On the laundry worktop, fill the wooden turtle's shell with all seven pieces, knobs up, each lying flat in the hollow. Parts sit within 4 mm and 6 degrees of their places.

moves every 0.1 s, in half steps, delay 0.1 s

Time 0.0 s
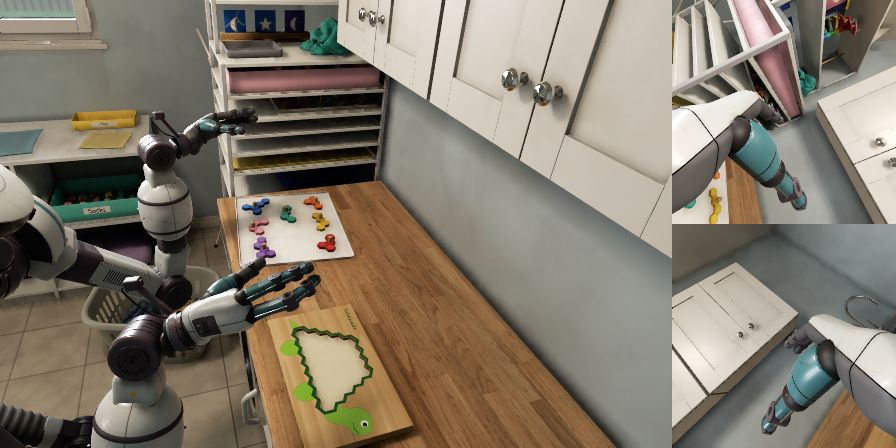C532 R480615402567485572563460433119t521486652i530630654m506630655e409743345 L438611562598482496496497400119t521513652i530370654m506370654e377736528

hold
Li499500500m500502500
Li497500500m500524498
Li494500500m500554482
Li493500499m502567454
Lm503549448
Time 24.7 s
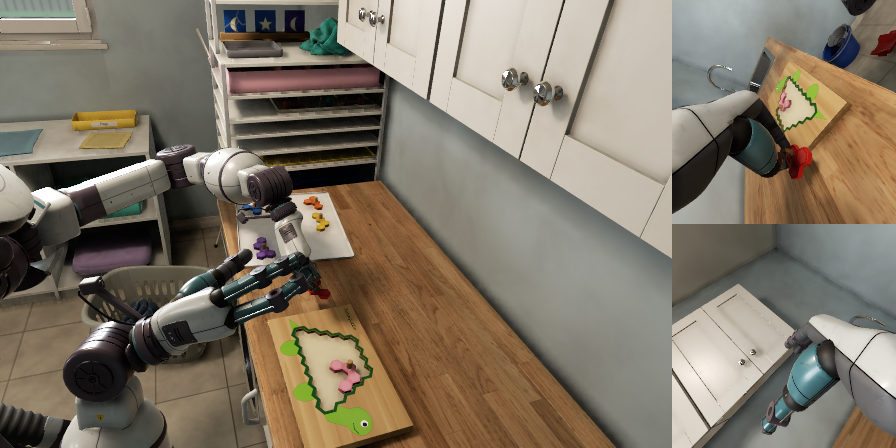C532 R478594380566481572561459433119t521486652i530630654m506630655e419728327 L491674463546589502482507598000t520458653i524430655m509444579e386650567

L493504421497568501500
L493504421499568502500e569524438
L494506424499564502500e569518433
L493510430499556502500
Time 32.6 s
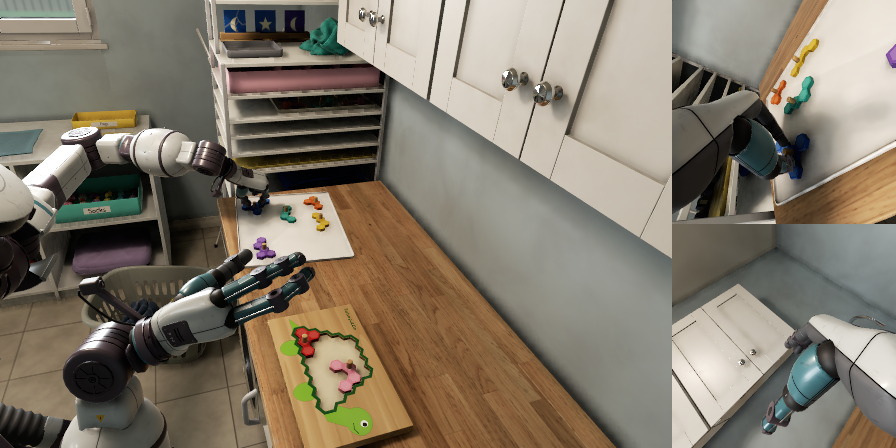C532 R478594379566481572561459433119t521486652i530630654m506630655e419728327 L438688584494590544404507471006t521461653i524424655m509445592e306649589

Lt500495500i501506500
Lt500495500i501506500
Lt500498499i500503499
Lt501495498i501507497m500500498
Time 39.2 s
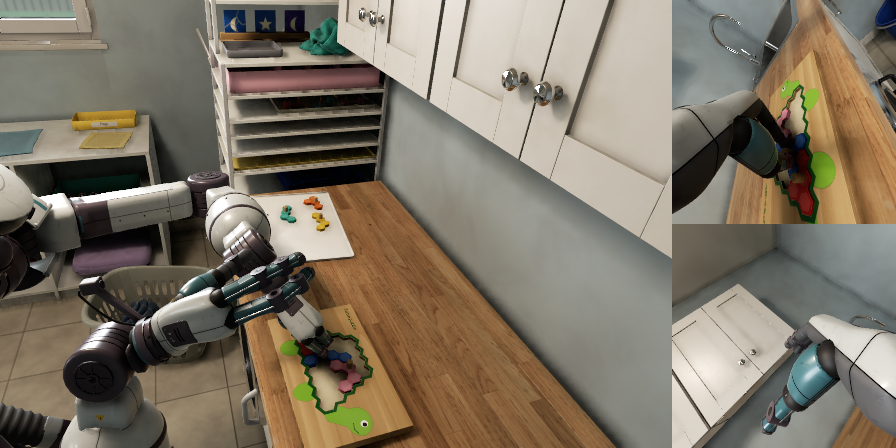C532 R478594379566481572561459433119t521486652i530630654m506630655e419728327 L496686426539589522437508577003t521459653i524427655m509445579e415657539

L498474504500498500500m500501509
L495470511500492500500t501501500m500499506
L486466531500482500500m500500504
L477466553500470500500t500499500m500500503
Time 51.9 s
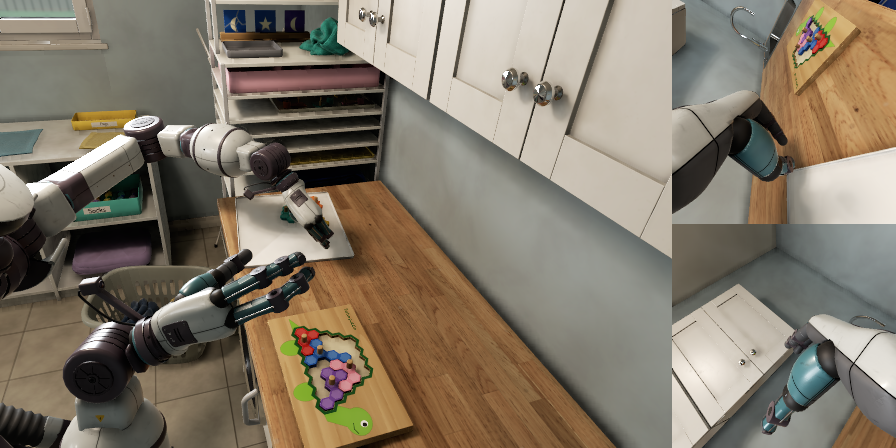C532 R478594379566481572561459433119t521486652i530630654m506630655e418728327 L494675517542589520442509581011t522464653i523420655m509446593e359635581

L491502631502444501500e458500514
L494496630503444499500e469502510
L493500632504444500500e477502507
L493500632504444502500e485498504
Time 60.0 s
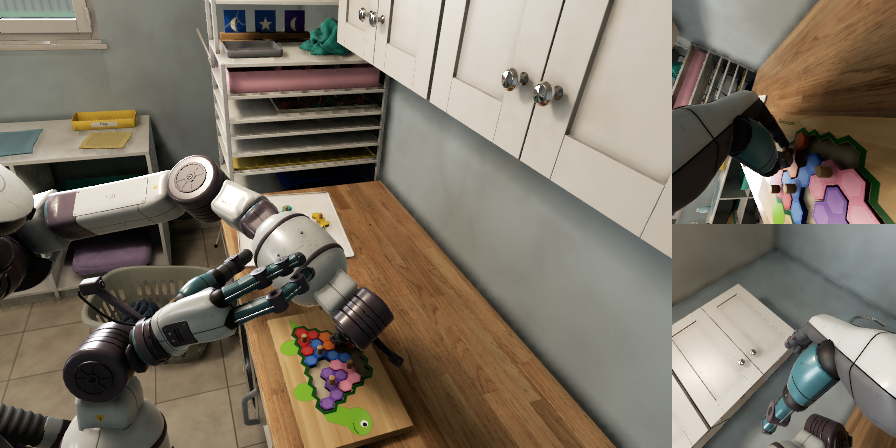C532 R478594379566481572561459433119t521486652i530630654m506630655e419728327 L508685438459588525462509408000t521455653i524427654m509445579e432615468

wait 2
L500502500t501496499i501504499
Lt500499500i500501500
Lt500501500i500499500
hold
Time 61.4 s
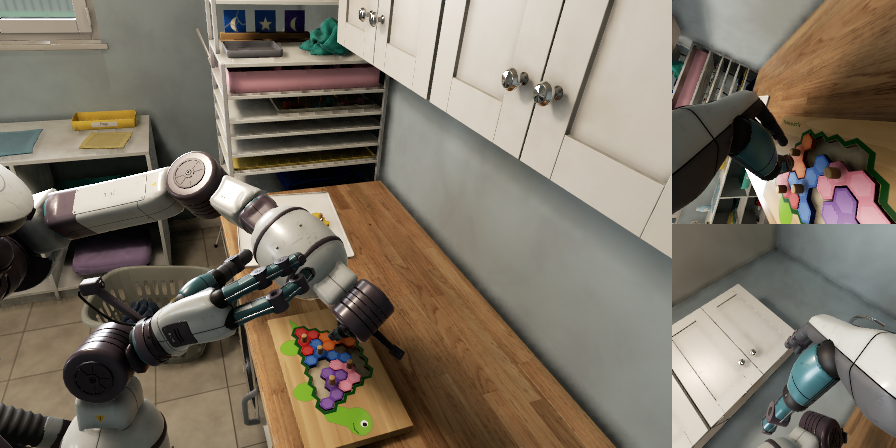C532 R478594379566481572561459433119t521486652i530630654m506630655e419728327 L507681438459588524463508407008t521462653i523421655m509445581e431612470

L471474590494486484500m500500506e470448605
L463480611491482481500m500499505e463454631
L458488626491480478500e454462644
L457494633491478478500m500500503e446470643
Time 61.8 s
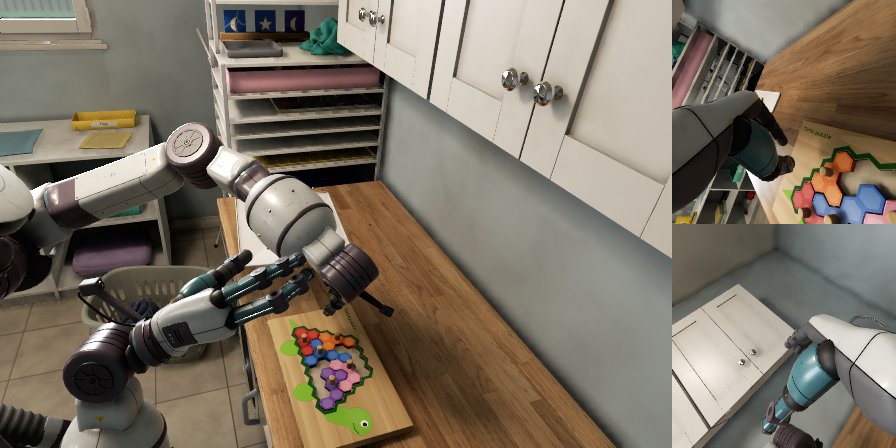C532 R478594379566481572561459433119t521486652i530630654m506630655e419728327 L502676455467593517473508404009t522463653i523420655m509446589e425603490

L457496633493478477500m500499503e440478637
L456498632495478478500e434486630
L457500630496478476500e429490622
L457500630496478476500e423500621
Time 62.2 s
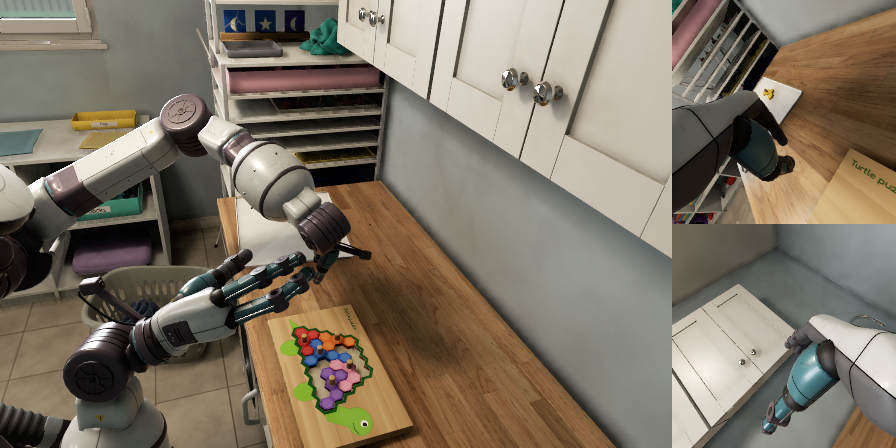C532 R478594379566481572561459433119t521486652i530630654m506630655e419728327 L494675482482598508489506401010t522463653i523420655m509446593e413598520

L457498630498478477500e420512619
L454500631498478477500e418516609
L455500629500480476500e410514601
L455500629500480476500e410518592
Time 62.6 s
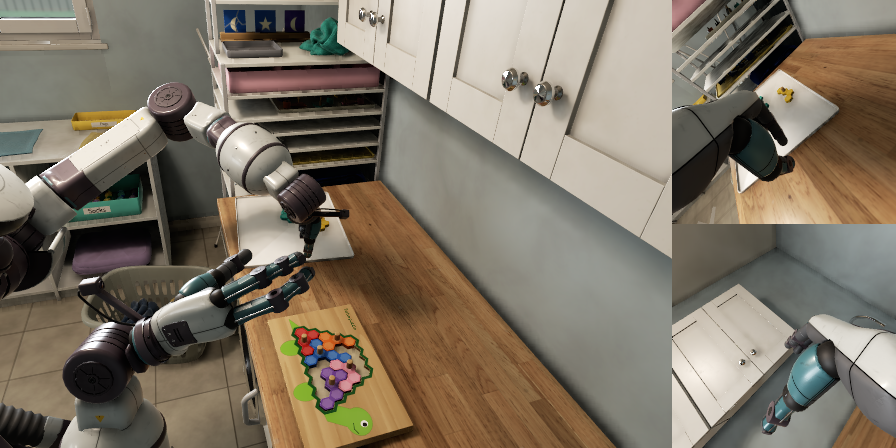C532 R478594379566481572561459433119t521486652i530630654m506630655e419728327 L485675509499600504506504400010t522463653i523420655m509445593e396599544

L456500627503478475500e412542593
L455500629503478475500e412554589
L457504630505478476500e411558582
L457504630505478476500e410564575
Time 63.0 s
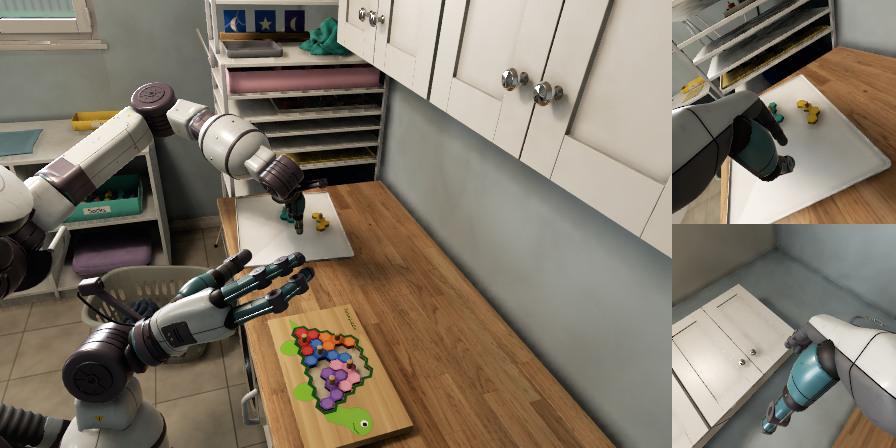C532 R478594379566481572561459433119t521486652i530630654m506630655e419728327 L477675536517598506521502402010t522463653i523420655m509445593e377607564

L456510625507478477500
L455516623507478477500e415572557
L461518612508480479500
L467522599507484481500
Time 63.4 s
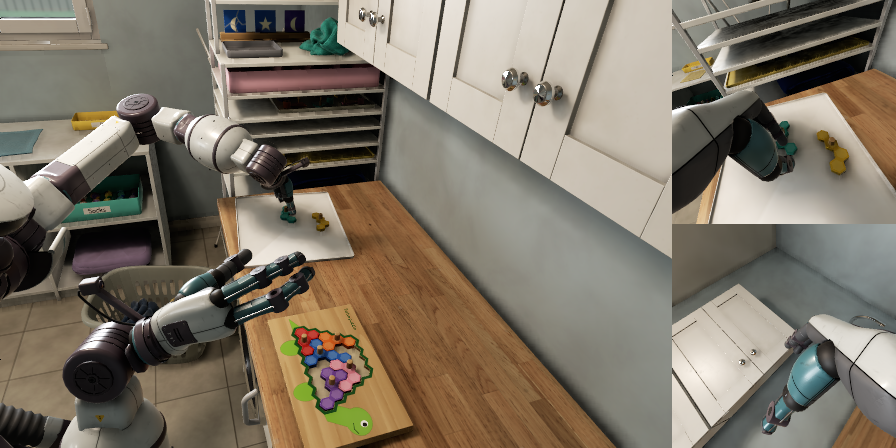C532 R478594379566481572561459433119t521486652i530630654m506630655e419728327 L468677563532594513536500407010t522463653i523420655m509445593e358620578

L477520569507488486500
L485520542504492491500
L493516519
L499510506
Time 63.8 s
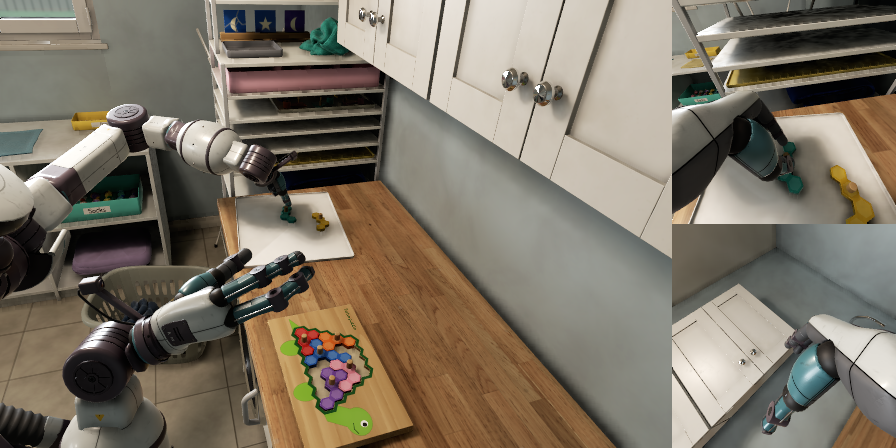C532 R478594380566481572561459433119t521486652i530630654m506630655e419728327 L463681579540589519544499410010t522463653i523420655m509445593e347629583

L502504501
hold
hold
hold
L500508500
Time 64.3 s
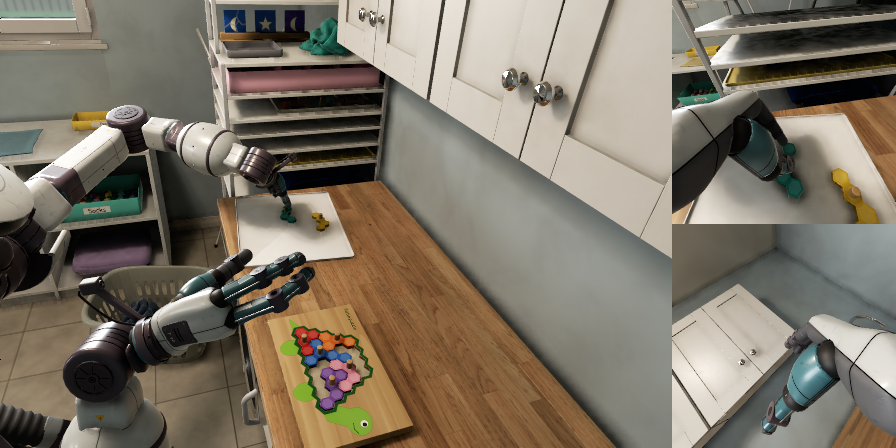C532 R478594379566481572561459433119t521486652i530630654m506630655e419728327 L463682580541589520545499411010t522463653i523420655m509445593e347629584

L499514502
L499522502e497500501
L499526502
L500524500
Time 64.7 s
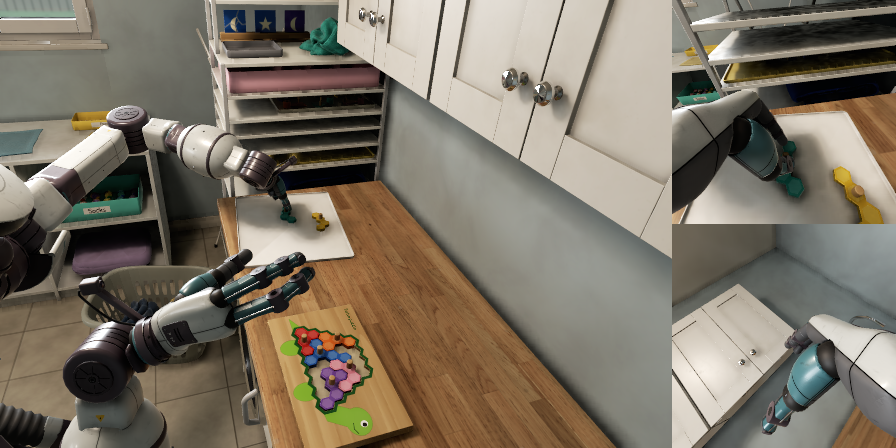C532 R478594379566481572561459433119t521486652i530630654m506630655e419728327 L463686580541589520545499411010t522463653i523420655m509445593e347630584

L500518500t500499500i500501500
L500512500t500496500i501504500
hold
Lt499496500i500504500
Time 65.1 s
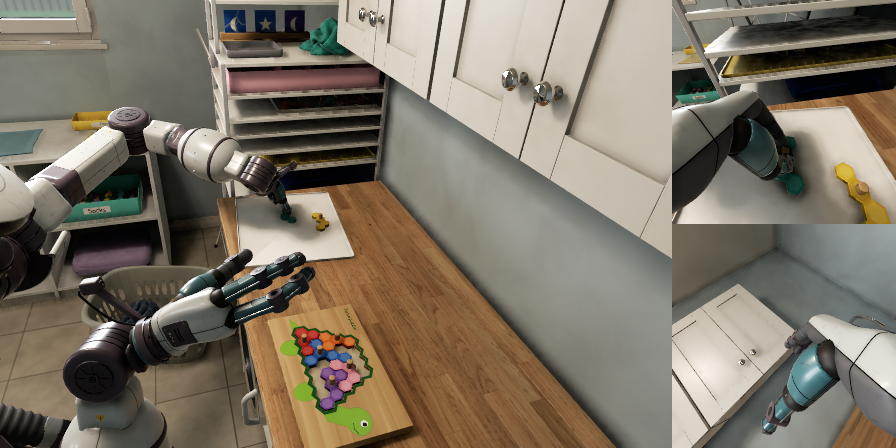C532 R478594379566481572561459433119t521486652i530630654m506630655e419728327 L463689580541589520545500411007t522461653i524423655m509445593e347631584

Lt499497500i500504500
Lt500497500i500504500
Lt500496500i501505500
Lt500496500i500499500
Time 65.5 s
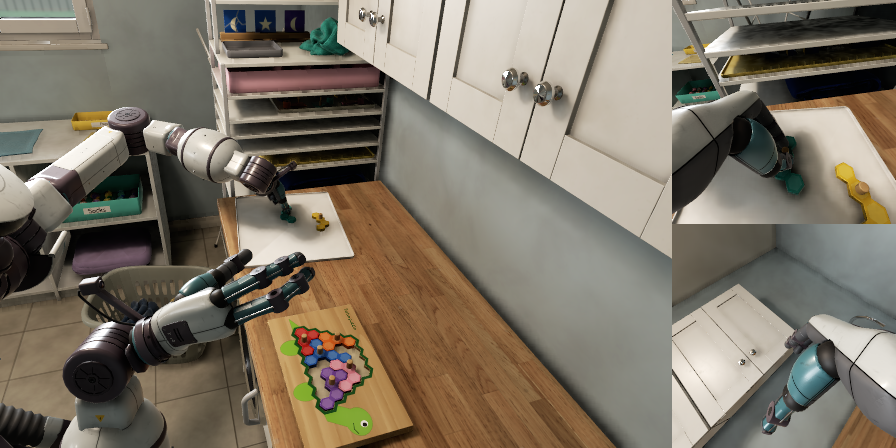C532 R478594379566481572561459433119t521486652i530630654m506630655e419728327 L463689580541589520545499411002t522458653i524427655m509445593e347631584

Lt500498499i500503499m500500499
Lt501495498i501506498m500501496
L500492500t500494498i501510497
L501482498t500496499i501505498m500500496
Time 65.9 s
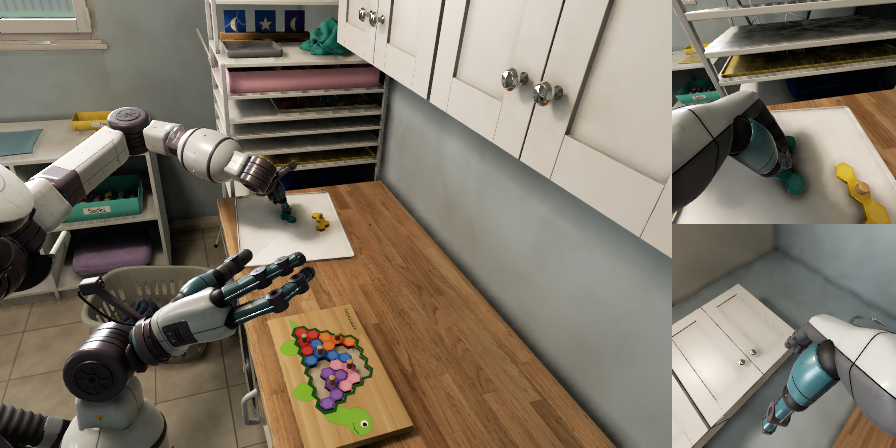C532 R478594379566481572561459433119t521486652i530630654m506630655e419728327 L463689580541589520545499411000t522457653i524427655m509446591e347631584

L503466493500504500500t500497499i500504499m500500496
L507456481500510500500i500503499m500500496
L514450456500522500500m500500496
L523454433500534500500e500500500
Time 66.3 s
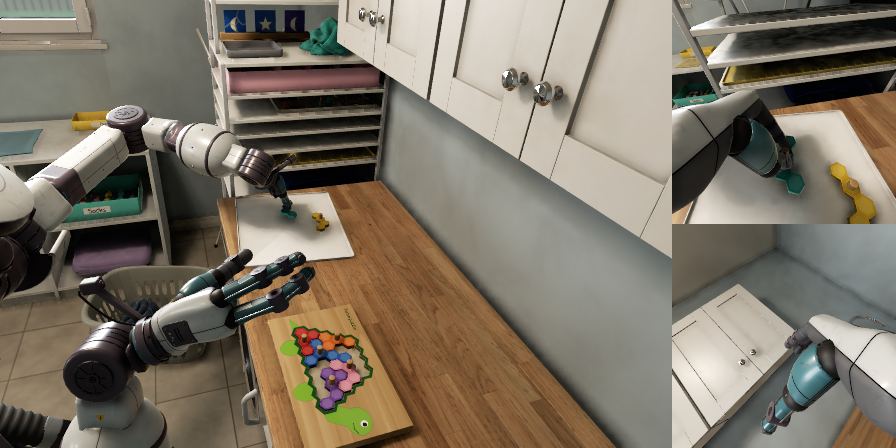C532 R478594379566481572561459433119t521486652i530630654m506630655e419728327 L464681577542589518540499408000t521457653i524428655m509446586e347629584

L532462409501548498500
L540474393501558498500e504492497
L545486382500564500500t501495499i501505499m500500499
L545494377500566500500t501494499i501506499m500499498e517512497
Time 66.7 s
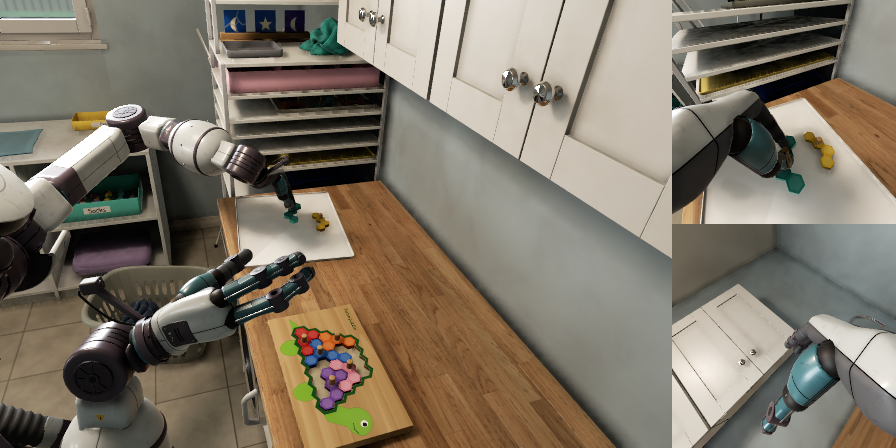C532 R478594380566481572561459433119t521486652i530630654m506630655e419728327 L471674557545589503506500400000t521457653i524428655m509446584e347628583

L545500377498566499500t501493498i501507498m500500497e515522501
L546502378498568499500t501492498m500500497e520510496
L548500379496568498500t501491497i501508497m500499497e524496491
L547500376496566498500e532496489
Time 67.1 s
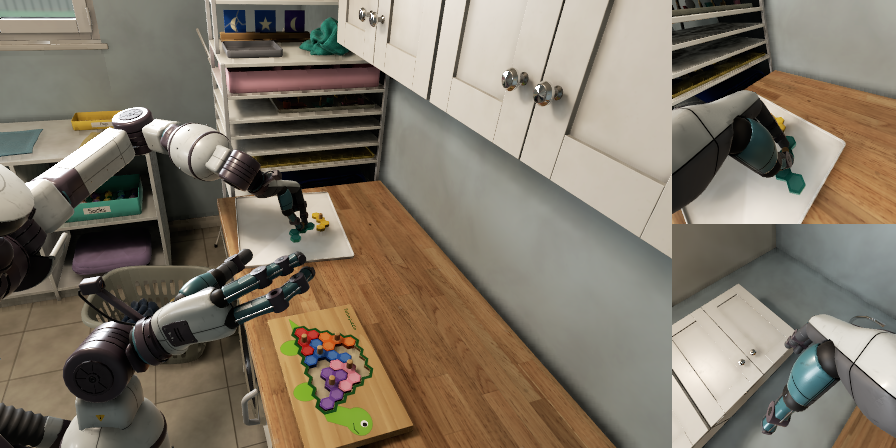C532 R478594380566481572561459433119t521486652i530630654m506630655e419728327 L480674530541590482459500409000t522457653i524428655m509445581e352630582

L548500375498566499500e540496486
L550502375499568497500m500500499e549500481
L552500376496566498500e556494475
L550502375496566498500e562496472
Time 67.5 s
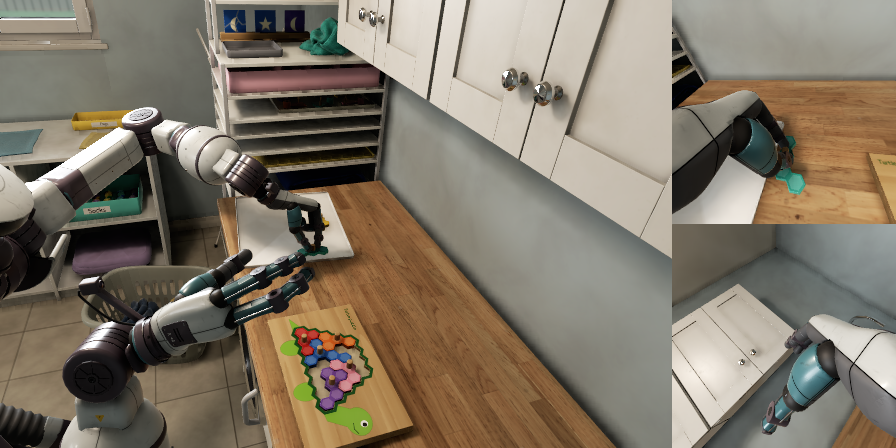C532 R478594379566481572561459433119t521486652i530630654m506630655e419728327 L490674504528590465422500437000t522457653i524428655m509444579e361628579

L551500374496566498500e573496463
L553500374496566498500e580504458
L553500374498566499500e588508449
L553502373498566499500e598514438
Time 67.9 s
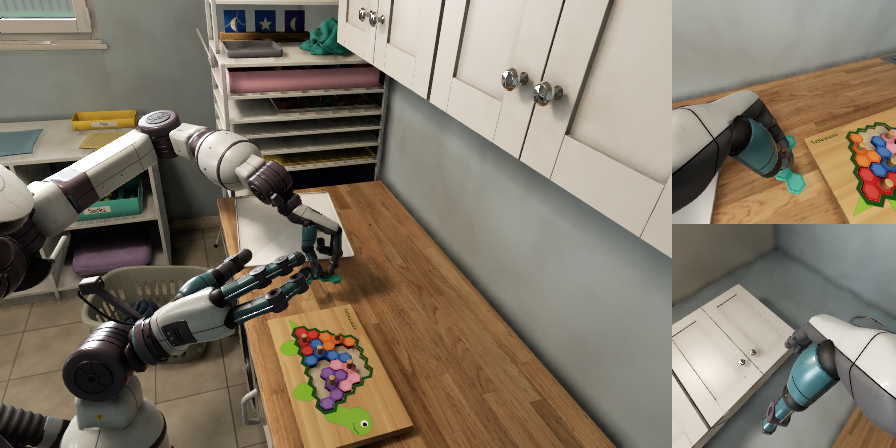C532 R478594379566481572561459433119t521486652i530630654m506630655e419728327 L499674477508589456402499479000t522456653i524428655m509444579e376627571

L552502372496566498500e602524429
L552500372496566498500e607540418
L552504372498564499500e612550403
L553504373497564501500e614550384
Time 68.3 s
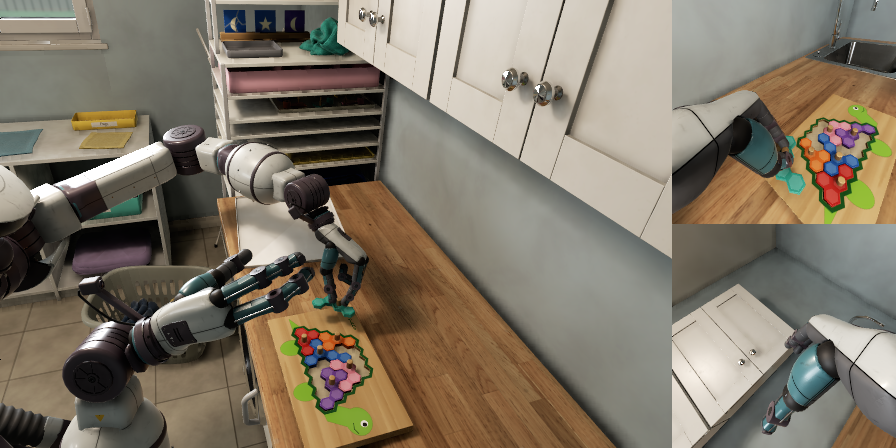C532 R478594379566481572561459433119t521486652i530630654m506630655e419728327 L509674451487589457404499527000t522456653i524428655m509444579e398632556

L546510383497558501500e604550379
L539516399498550499500e582542386
L525520428498536499500
L517522455498522499500
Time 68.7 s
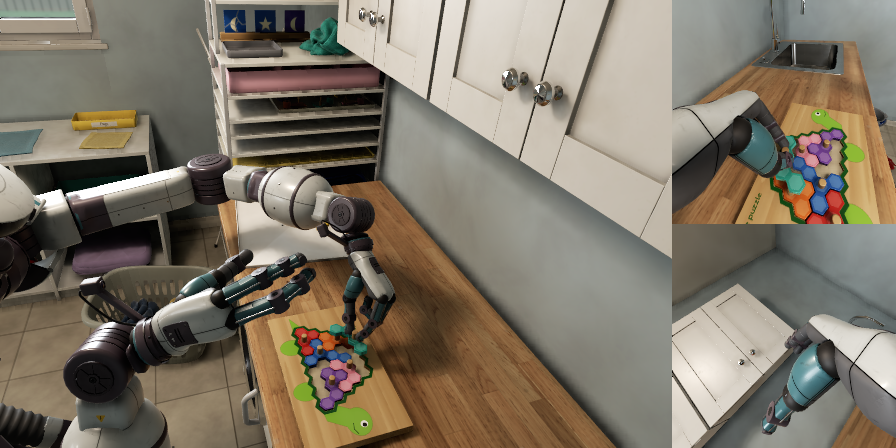C532 R479595379566481572561459433119t521486652i530630654m506630655e419728327 L517676428471589464422499562000t522456653i524428655m509444579e419641532

L508522479498510499500t501493498i501507498
L503522493t501494499i501506499
L500516500t500497499i500503499m500500501
L499510502m500501503
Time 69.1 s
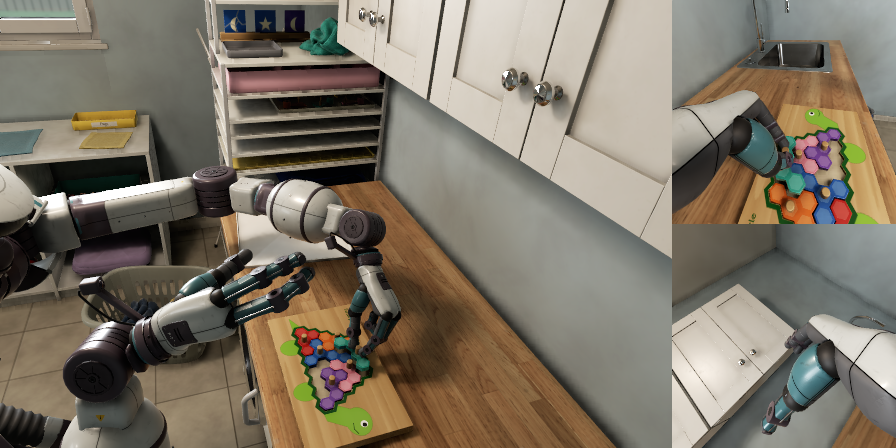C532 R478594380566481572561459433119t521486652i530630654m506630655e419728327 L519681424468588466426499567000t522457653i524428655m509444579e424646524

Lt500497499
L500502500m500501503
hold
hold
hold
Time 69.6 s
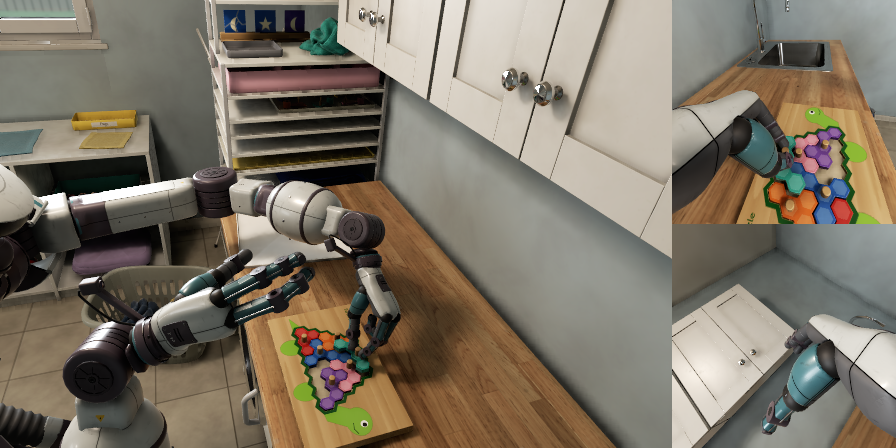C532 R478594379566481572561459433119t521486652i530630654m506630655e419728327 L519682424468588466426500567000t522457653i524428655m509445583e424647524

L502502501503502499500
L502504501503504499500
L503506499502504501500
L503508499
L502508501502502501500
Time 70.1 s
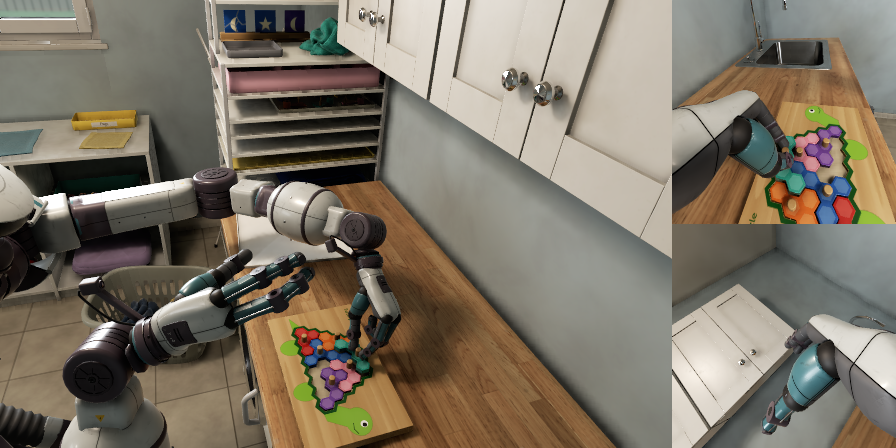C532 R478594379566481572561459433119t521486652i530630654m506630655e419728327 L519683424468589467427499569000t522457653i524428655m509445583e424647523

L500508500
L500510500
L500510500
L500510500
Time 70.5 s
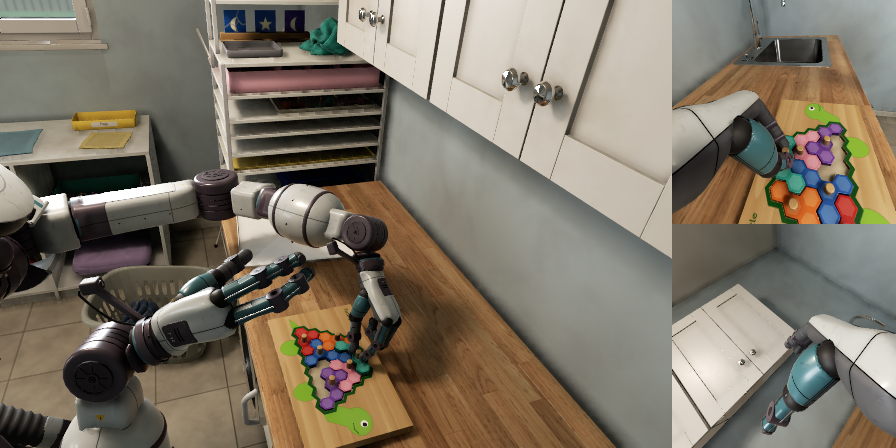C532 R478594379566481572561459433119t521486652i530630654m506630655e419728327 L519685424467589468428498569000t522457653i524428655m509445583e425648522

L500506500
L500504500
hold
hold
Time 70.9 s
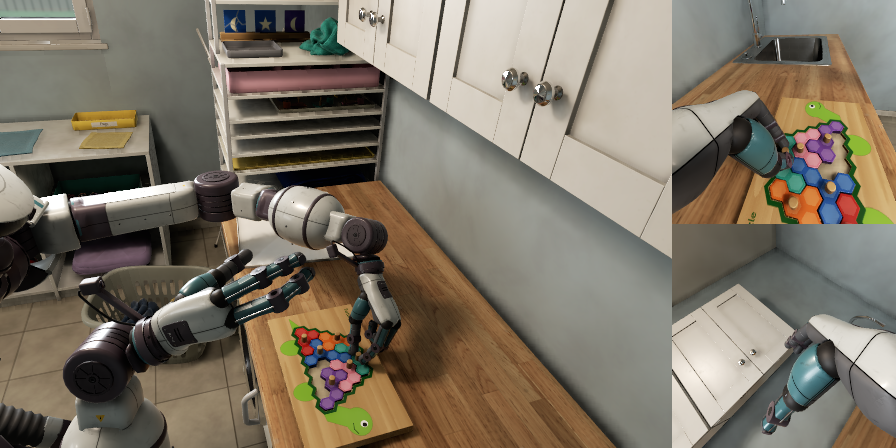C532 R478594379566481572561459433119t521486652i530630654m506630655e419728327 L519686424467589468428498569000t522457653i524428655m509445583e425649522

Lt500498500i500502500
L500502500t499500500i500501500
Lt500501500i500499500
L500500500
L500498500t500501500i500499500e500492500
